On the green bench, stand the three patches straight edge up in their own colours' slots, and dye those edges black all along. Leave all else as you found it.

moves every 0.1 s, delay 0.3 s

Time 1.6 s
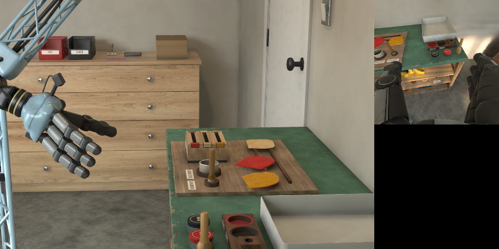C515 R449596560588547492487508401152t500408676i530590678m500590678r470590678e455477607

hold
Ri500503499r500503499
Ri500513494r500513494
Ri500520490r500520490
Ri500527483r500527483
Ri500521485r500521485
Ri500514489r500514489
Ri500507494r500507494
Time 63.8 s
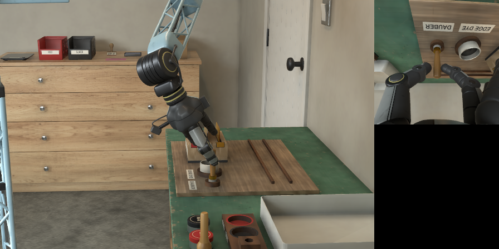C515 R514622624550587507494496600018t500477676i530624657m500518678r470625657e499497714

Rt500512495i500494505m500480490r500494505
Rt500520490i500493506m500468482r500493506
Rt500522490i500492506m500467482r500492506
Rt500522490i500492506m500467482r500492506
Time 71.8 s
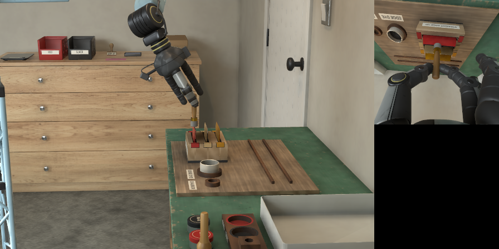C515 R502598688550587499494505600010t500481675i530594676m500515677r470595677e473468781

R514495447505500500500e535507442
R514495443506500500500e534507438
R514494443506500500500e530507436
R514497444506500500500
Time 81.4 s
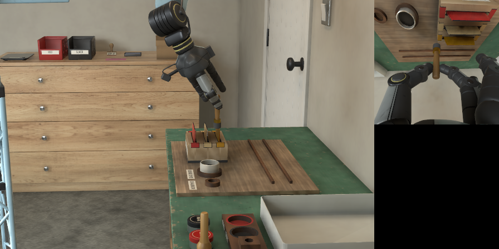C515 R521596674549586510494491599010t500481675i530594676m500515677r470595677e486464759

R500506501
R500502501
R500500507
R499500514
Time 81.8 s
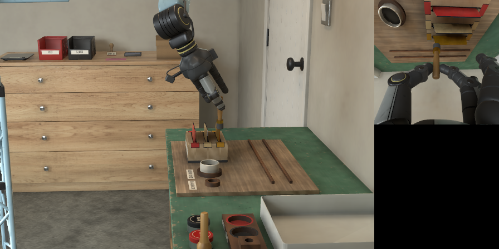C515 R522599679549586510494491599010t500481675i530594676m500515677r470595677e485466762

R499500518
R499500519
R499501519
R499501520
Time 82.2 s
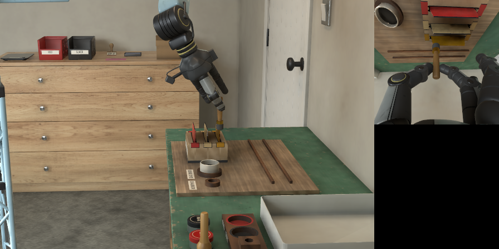C515 R522599683549586511494491599010t500481675i530594676m500515677r470595677e483465765

R499501519
R499500520500500500500e488497518
R499495520498500500500e484492522
R499491521496500500500e479489527
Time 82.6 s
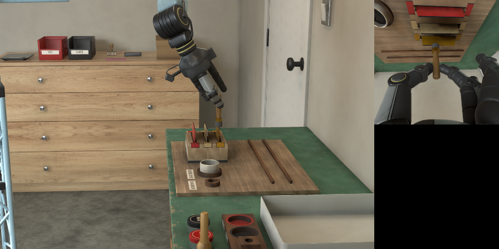C515 R521599690550586510494491599010t500481675i530594676m500515677r470595677e479462771

R499493523492500499500
R499500523489500499500
R499506517491500499500
R499509508
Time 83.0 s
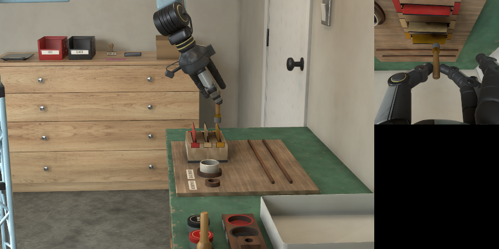C515 R521596698550587507494496600010t500481675i530594676m500515677r470595677e471459782

R500507500
R501503498
R500500494
R500500489
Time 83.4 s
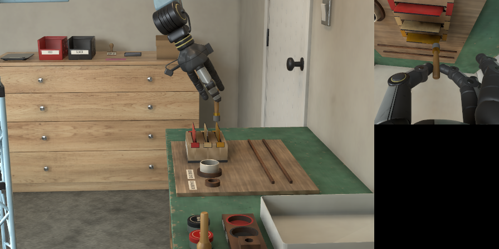C515 R520599704550586498494505600010t500481675i530594676m500515677r470595677e464462790

R502500483
R502500482
R501501483
R501501482
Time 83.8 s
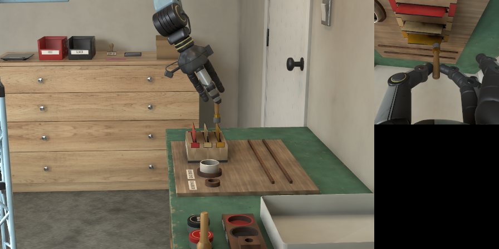C515 R521599701551586498494505600010t500481675i530594676m500515677r470595677e467463787

R501501482
R501500482
R501498483e508504491
R500494483e507501492
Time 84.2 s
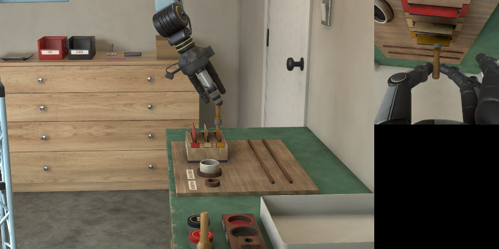C515 R521599694551586499494505600010t500481675i530594676m500514677r470595677e471465782

R496489481e508497489
R490486477502500500500e512495483
R484487472504500501500
R481488469504500501500
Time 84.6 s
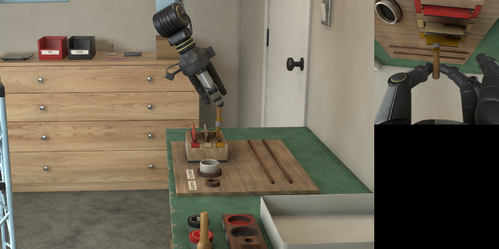C515 R521597687550586498494505600010t500481675i530594676m500514677r470595677e475465778

R484490474504500500500
R489493482
R494497491
hold
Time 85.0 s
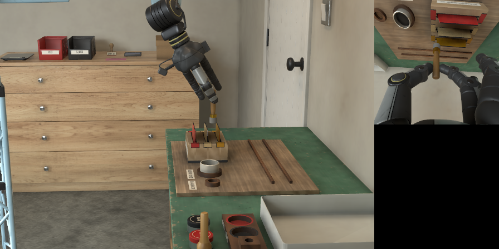C515 R515592676550587502494501600010t500481675i530594676m500514677r470595677e482464767

hold
hold
R500501493
R501503483
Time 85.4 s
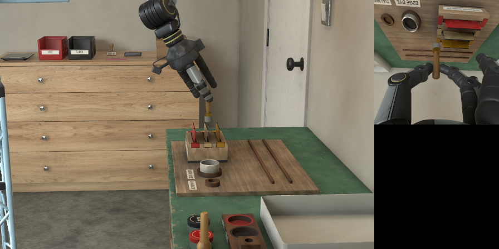C515 R513591672550586504494499600010t500481675i530594676m500514677r470595677e483464764

R501505468e516513472
R501507457e520517462
R501509449e521522456
R502510446e520522452
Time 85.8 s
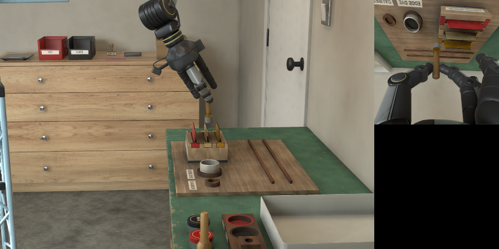C515 R513591668550586504494499600010t500481675i530594676m500514677r470595677e487466759

R501509445e518521449
R502509445e516520449
R501516447
R502523453
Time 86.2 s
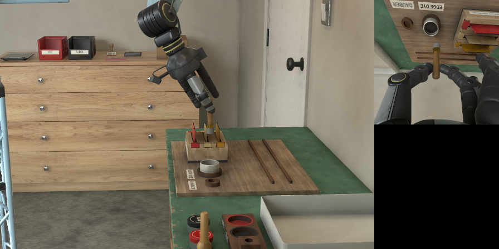C515 R514595648550587504494499600010t500481675i530594676m500514677r470595677e495474739

R500534469
R500541485e501532480
R500536497e499528492
R499524500e498521498
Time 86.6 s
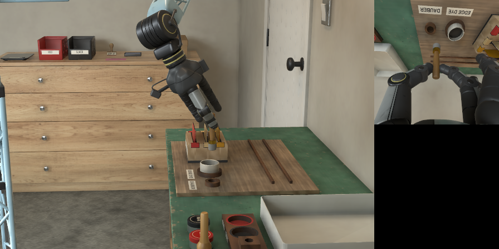C515 R514603627550587504494499600010t500481675i530594676m500514677r470595677e499485720

R500512500
hold
hold
R500499501
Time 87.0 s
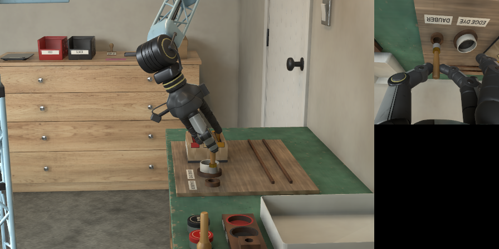C515 R514616625550586504494499600010t500481675i530594676m500514677r470595677e499494718

hold
hold
hold
R499499500
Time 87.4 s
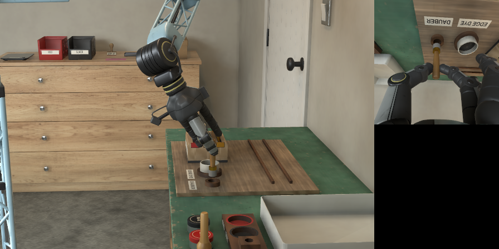C515 R514616625550586504494499600010t500481675i530594676m500514677r470595677e499494718

hold
hold
hold
R501504501
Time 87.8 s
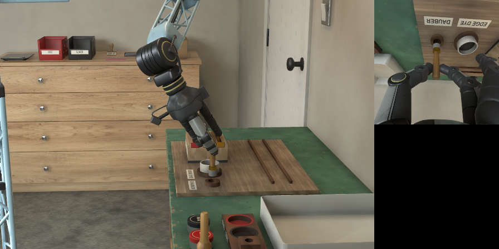C515 R514616625550586504494499600010t500481675i530594676m500514677r470595677e499494718

R502508501501500501500
R501509501
R501507500
R500507500
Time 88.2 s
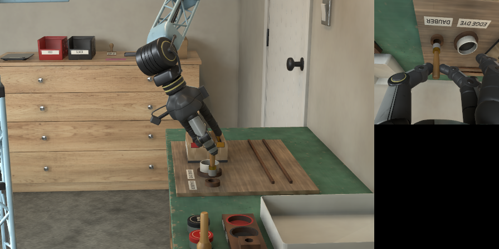C515 R514617625550586504494499600010t500481675i530594676m500514677r470595677e498495718

R500506500
hold
R500501500
hold
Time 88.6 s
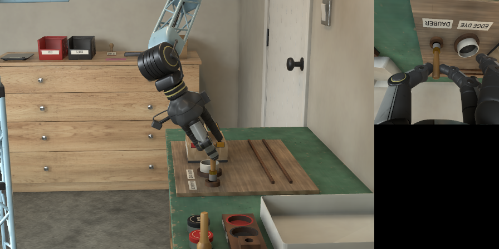C515 R515620625549587505494498600010t500481675i530594676m500514677r470595677e498496717

hold
R500504500
R500508500t500516493m500474488
Rt500506498m500491497
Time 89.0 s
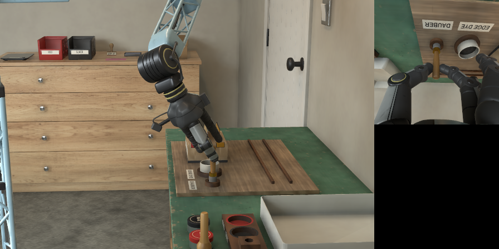C515 R515621625549587504494498600010t500481675i530594676m500514677r470595677e498497717

R500502500t500499500m500500501
Rm500501500
hold
Rt500499500m500500499
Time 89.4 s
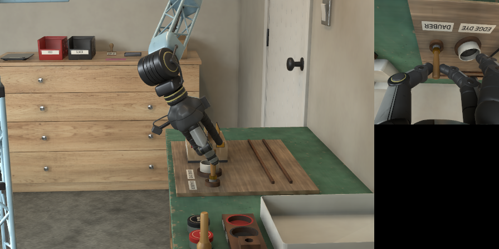C515 R515623625550587505494498600012t500480675i530594676m500515677r470595677e498498717

Rt500497500i500504498m500503499r500504498
Rt500492500i500512494m500508500r500512493
Rt500490500i500516492m500511500r500517491
Rt500493501i500520488m500508501r500516490
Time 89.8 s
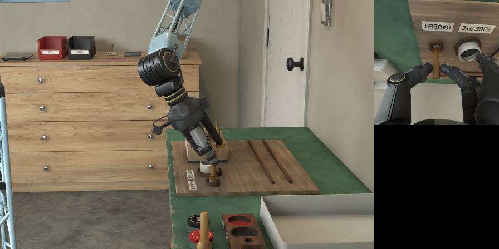C515 R515623625549587505494498600015t500479675i530594676m500517677r470595677e498498717

Rt500497500r500516489
Ri500512491r500513490
Ri500508493
Ri500506495r500505496
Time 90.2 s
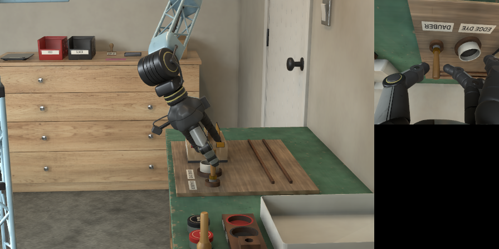C515 R515623625549587504494498600033t500470676i530613666m500527678r470612667e498498717

hold
hold
R493497500t500496500m500504500
R487492499t500492500m500508500
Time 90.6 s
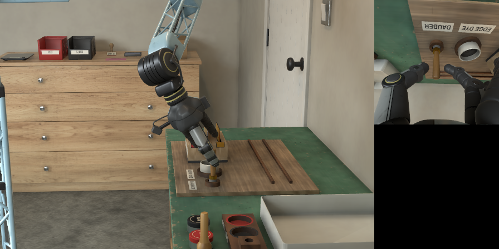C515 R515623625549587504494498600034t500470675i530623657m500528678r470624657e498498717

R481485498t500490500m500510500
R479478496t500489500m500511500
R477470493t500488500m500511500e502488498
R477463490500500500500
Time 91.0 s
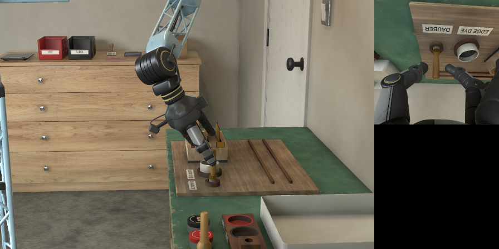C515 R511621625549587504494498600044t500466676i530624657m500533678r470624657e498496716

R478462489
R480465490
R485474493
R490483495
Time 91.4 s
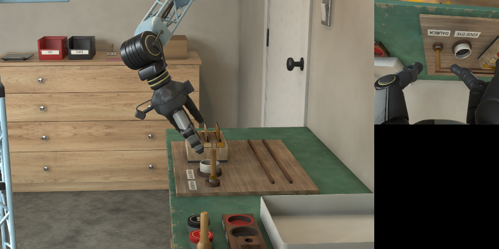C515 R502608622549587504494499600067t500454676i530624657m500544678r470624657e499490715

R496492498
hold
R500500500
hold
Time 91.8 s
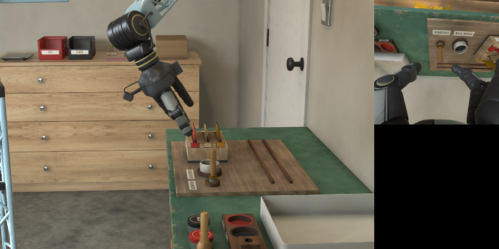C515 R496598619549587504494498600069t500453676i530624657m500545678r470624657e500486713

hold
hold
hold
hold
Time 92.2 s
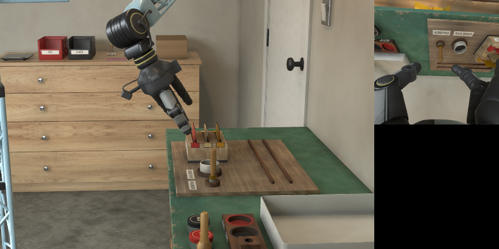C515 R496598619549587504494498600069t500453676i530624657m500545678r470624657e500485713

hold
hold
hold
hold
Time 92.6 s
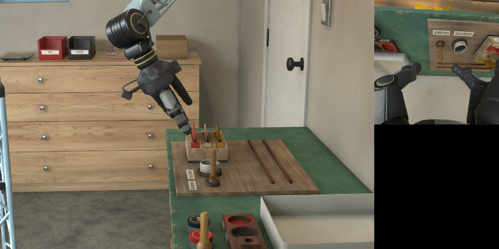C515 R496598619549587504494498600069t500453676i530624657m500545678r470624657e500486713

hold
hold
hold
hold
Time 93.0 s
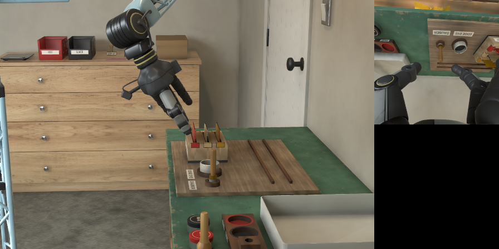C515 R496598619549587504494498600069t500453676i530624657m500545678r470624657e500486713

hold
hold
hold
hold
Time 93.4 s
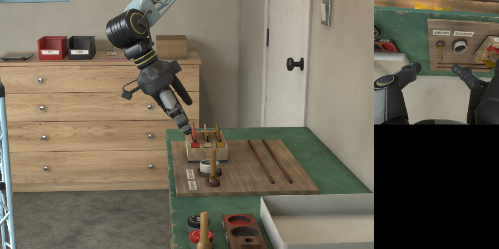C515 R496598619549587504494498600069t500453676i530624657m500545678r470624657e500486713

done
